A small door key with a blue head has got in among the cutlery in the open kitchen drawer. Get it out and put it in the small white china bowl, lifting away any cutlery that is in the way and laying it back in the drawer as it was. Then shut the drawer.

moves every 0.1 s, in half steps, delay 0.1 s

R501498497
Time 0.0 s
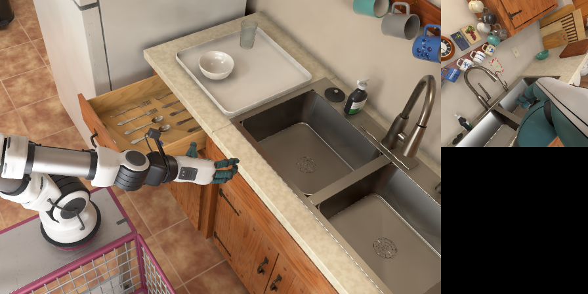C549 R508719436538545581590501457096t515488623i521606624m504606625r487607622e372674390

Rm500498500
Ri498500500m500481499r500489501
Ri496500500m500456485r500458494
Ri495500500m502445462r502437467
Rm502460457r503450448
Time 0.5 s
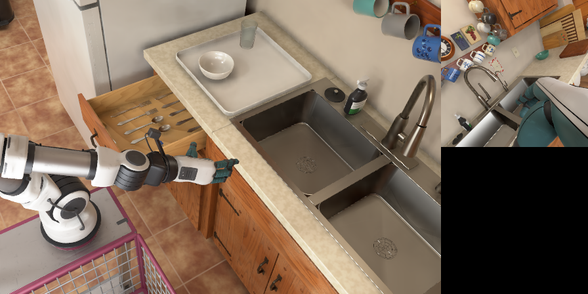C549 R508719436538545581590501457085t515488623i518605624m504571617r487576620e372673391

Ri498500500m502483470r502479458
Rr501497480
Rm500499494r500499493
Rt500501500i500499500m500500495r500500495
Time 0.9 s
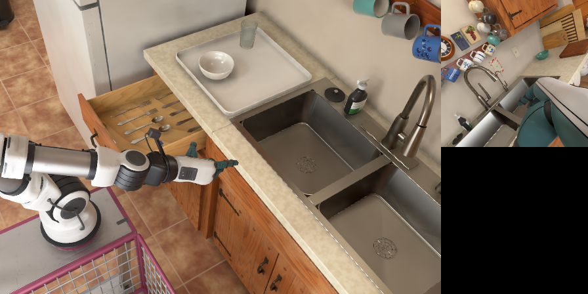C549 R508719436538545581590501457072t515488623i515605624m506543579r490540571e372673391

R501502509498498501500t500512501i500489501
R501506528494494502500t500515501i500487501
R502514558489488502500t500513499i500485495
R503522584483484504500t500511493i500486487
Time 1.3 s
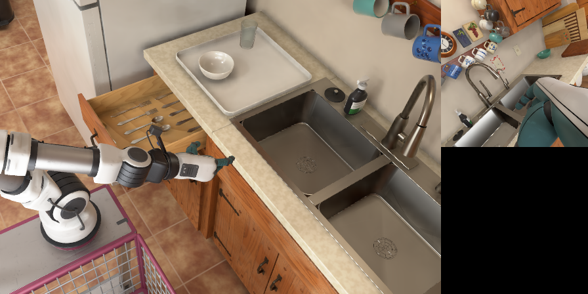C549 R508720440535548580591501459053t515501624i515593625m506543574r490540566e373673391

R502528602481480503500t500513484i500488483
R501532607478480503500t501512492i500496500r500500499
R496534603478480503500t500514496i501490499m500500497r500500497
R493540605478478503500t500501496i500499497m501500500r501500500
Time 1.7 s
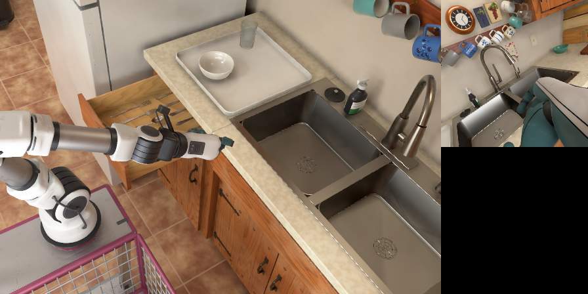C549 R508727461524560576596498472030t516516613i515580615m506543574r490540566e382668397

R489542603478478503500t500505496i501492494m500500499r500500499
R483546602479480502500t501512495i502488495m500500497r500501498
R479550595479480502500t500497501i500502500m500500501r500500501
R474552596479480502500t500492498i499509498
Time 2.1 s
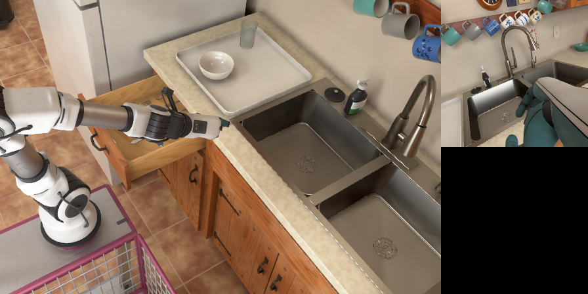C549 R505737483512572569599496487014t516527609i517567609m506544571r490541564e393663407

R473554590478480500500m500500503
R469558587478480500500
R465562585477480498500
R463566582477480498500
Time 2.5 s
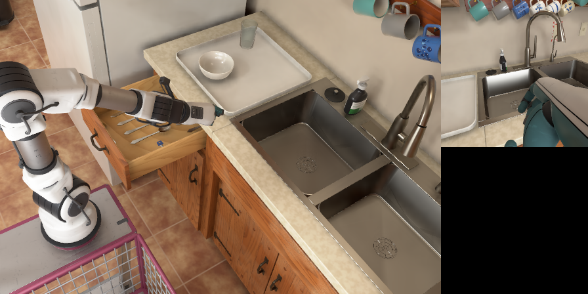C549 R498750502502582557600496502030t516516607i516578607m506543574r490540566e403660419

R460568574479480497500
R457572574479480497500
R454574571478480495500
R453576567480480494500
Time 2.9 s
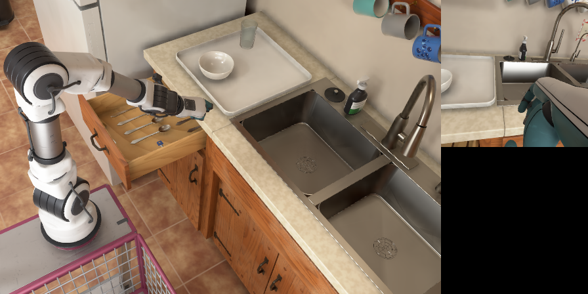C549 R490766517497590543598495517030t516516607i516578607m506543574r490540566e412659435

R453578560481480493500
R451582556480480492500e517520599
R449584553482480490500
R448586549482480490500
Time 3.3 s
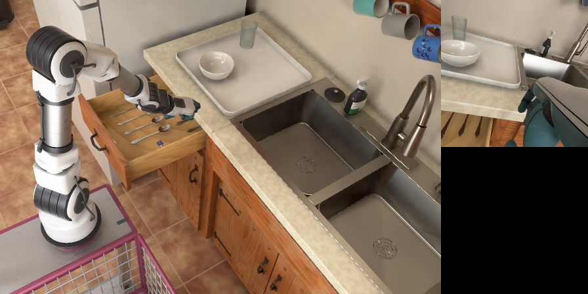C549 R480783530497596529595493532030t516516607i516578607m506543574r490540566e417662454

R449590543483480489500
R448592541484480487500
R452588532486480485500
R452588529488480486500
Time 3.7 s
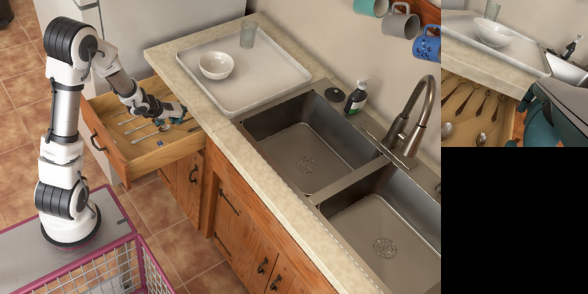C549 R470803539502599516588490546030t516516607i516578607m506543574r490540566e419669475

R463570520492484488500
R469556515495488492500
R481532508497492495500
R491512501
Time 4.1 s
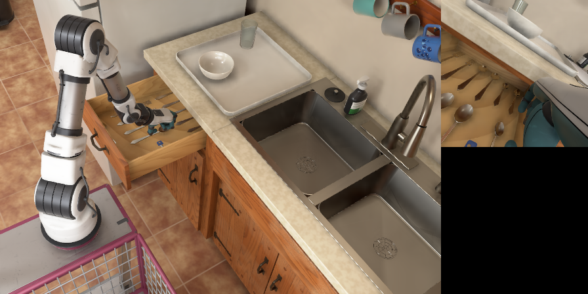C549 R463817543508599511582487556030t516516607i516578607m506543574r490540566e419679492

hold
hold
hold
hold
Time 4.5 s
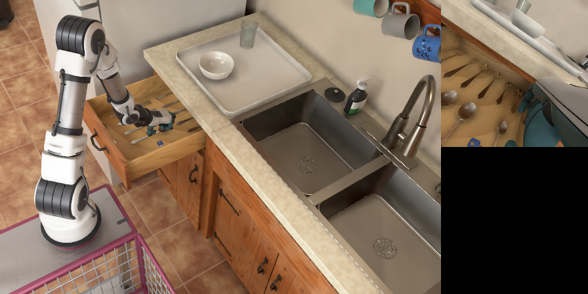C549 R462818543509599511582487556030t516516607i516578607m506543574r490540566e419681494

hold
R501494494
R501492494
hold
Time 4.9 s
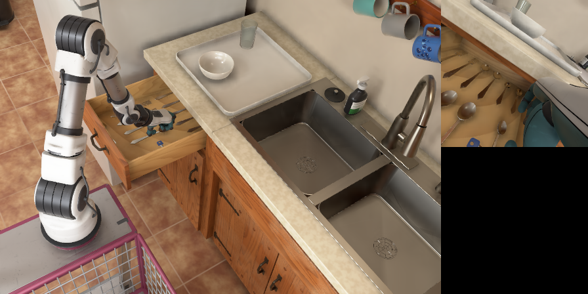C549 R463818543509599511582487556030t516516607i516578607m506543574r490540566e419680494

hold
hold
R512512504496500501500
R524528511491500501500
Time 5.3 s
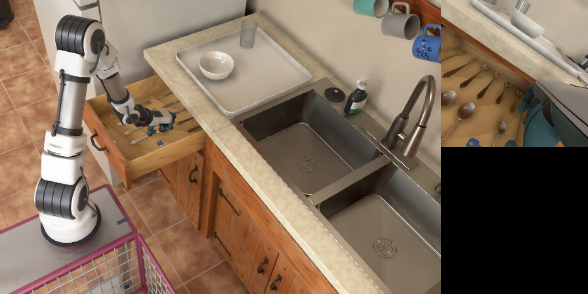C549 R463817543509599511582487556030t516516607i516578607m506543574r490540566e419680493

R536544515486500504500
R540548517483500504500
R545552518483500504500
R544554519483500504500
